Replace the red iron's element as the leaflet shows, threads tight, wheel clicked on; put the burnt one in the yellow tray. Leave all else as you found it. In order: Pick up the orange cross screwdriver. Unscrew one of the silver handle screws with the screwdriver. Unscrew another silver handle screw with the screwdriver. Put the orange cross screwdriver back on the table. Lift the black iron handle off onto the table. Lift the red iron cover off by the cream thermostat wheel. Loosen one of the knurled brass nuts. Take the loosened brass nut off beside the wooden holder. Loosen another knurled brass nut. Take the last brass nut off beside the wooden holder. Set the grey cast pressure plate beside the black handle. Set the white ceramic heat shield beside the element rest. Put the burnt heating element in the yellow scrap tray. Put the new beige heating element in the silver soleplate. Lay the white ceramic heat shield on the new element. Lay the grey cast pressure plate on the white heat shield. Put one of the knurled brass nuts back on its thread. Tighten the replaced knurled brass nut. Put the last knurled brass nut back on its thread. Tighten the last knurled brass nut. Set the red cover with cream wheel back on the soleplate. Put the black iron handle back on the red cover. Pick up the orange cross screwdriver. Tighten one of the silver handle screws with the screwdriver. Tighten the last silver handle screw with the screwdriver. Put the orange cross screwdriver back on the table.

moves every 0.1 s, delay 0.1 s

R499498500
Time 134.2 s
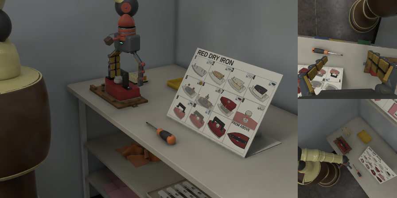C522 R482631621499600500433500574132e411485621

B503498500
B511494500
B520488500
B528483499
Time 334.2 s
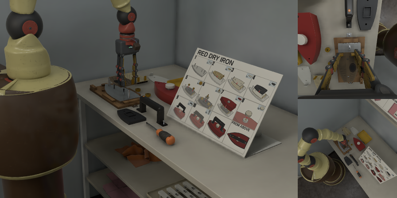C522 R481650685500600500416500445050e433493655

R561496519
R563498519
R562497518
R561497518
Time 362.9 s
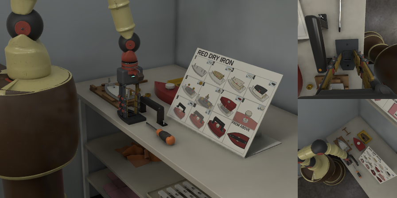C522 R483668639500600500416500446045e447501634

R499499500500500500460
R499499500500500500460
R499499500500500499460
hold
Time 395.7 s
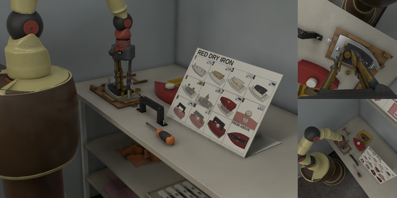C522 R475658687500600500407500538030e435496659

R499499499500446500500
R500499499500445500500
R500499499500445500500
R500498499500446500500
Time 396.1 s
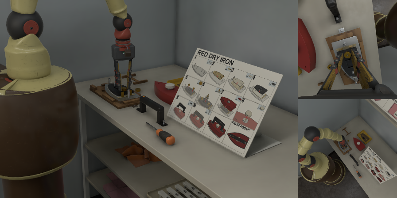C522 R475658687500600500410500457030e435496659

R499498499500446499500
R500498499500445499500
R499499499500445500486
R500499499500445500500
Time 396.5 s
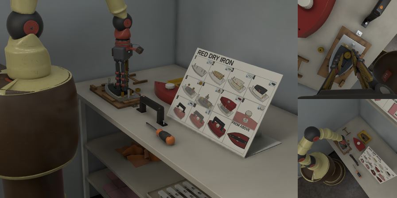C522 R475658687500600500470500405030e434496658

R500499499500449499500
R500498499500469499500
R499498499500489500500
hold
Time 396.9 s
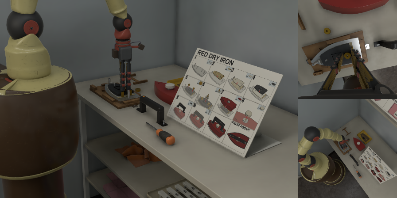C522 R475658687500600500537500407027e434496658

hold
hold
hold
R499499499500500500490
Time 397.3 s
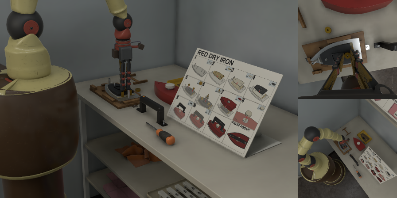C522 R475658687500600500538500408022e434496658

hold
hold
R499500499
hold
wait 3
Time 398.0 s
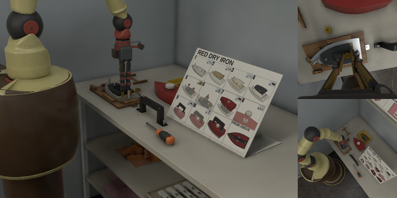C522 R475658687500600501538500408022e434496658

hold
R499500499500523500500
R499500499500546500500
R498500499500555501500
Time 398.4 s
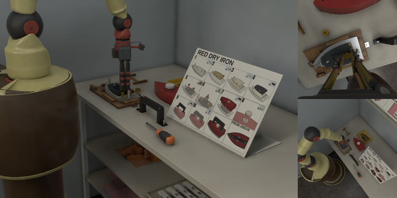C522 R475658687501600500516500401022e434496658

R498500499500555501500
R498500499500555501500
R498500499500555500500
R498500500501556500500
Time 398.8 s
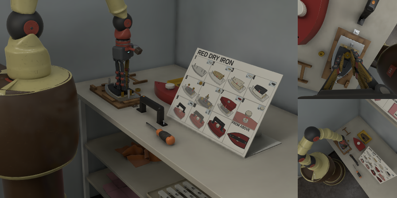C522 R475658687500600500439500421022e434496659

R498500500501556501500
R499500500501555501500
R499499500501555501500
R499499500500555501500
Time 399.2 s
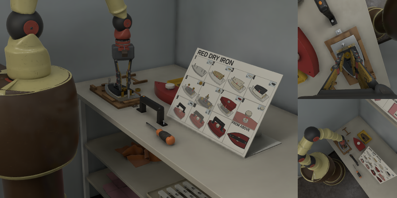C522 R475658687501600500400501492022e434496659

R499499500500555501500
R499499500501555500500
R499499500501556500500
R500499500501556500500
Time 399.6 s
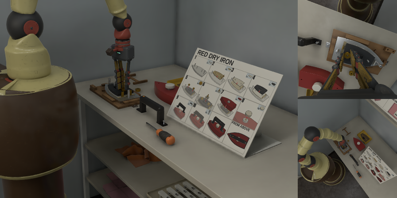C522 R474659687500600500426500568022e434496659

R500499500501555500500
R501499500501556500500
R501499500501557500500
R500499500501556500500
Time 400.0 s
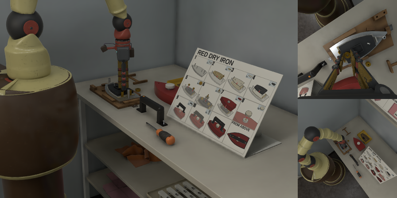C522 R474659687500600500500500600023e435496659

R500499500501555500500
R501499500501555500500
R501499499501556500500
R500499500501556500500
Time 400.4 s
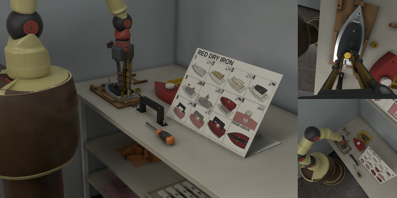C522 R474659687500600500574500568023e435496659

R501498500500556500500
R501498499500556500500
R500498499501556499490
R501498499501556499490
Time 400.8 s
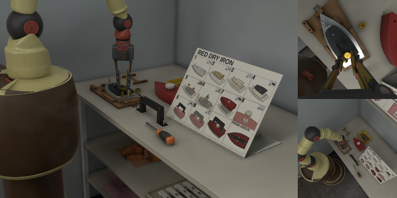C522 R474659687499600500600501491023e435496659

R501499499500552500490
R500499498500533500500
R499499499500513500490
R500498499500503500490
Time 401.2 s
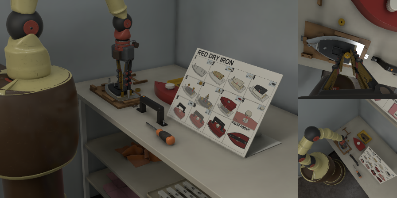C522 R474659687500600500578500437022e435496659

R501498499500500500490
R501498499500500499490
hold
hold
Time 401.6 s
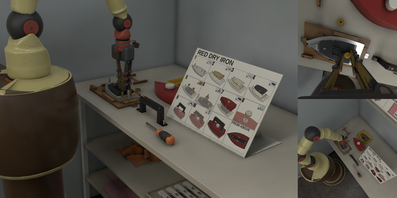C522 R474659687500600500577500436022e435496659

hold
R501498499500500500510
R501498499500500500509
hold
hold
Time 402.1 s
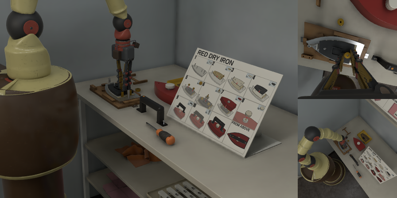C522 R474659687499600500577500436022e435496659

R500499499
hold
hold
hold
R499491499500499500500
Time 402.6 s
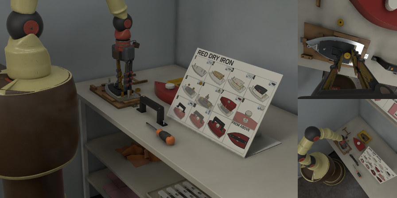C522 R474659687500600500577500436031e435496659

R500484500500496500505
R501480501500486500500
R501481503500475500500
R504487506500462500500
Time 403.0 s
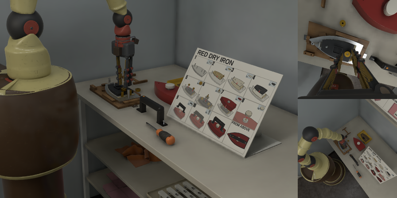C522 R474654688500600500583500444031e432493657

R505494507500452500500
R504498507500448500500
R504498507500447500500
R504498507500447500500
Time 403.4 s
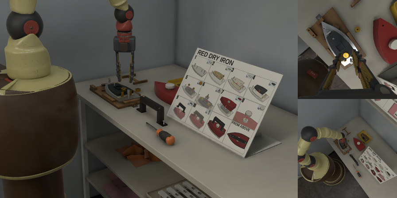C522 R476651691500600500600500508036e431492657

R504498507500448500500
R504499507500448500500
R504499507500447500500
R504498507500447499500
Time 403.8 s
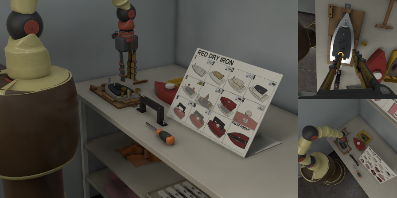C522 R478651694500600500564500577036e432493659

R504498507500448499500
R504499507500449500500
R504500507500449500500
R505500507500448500500
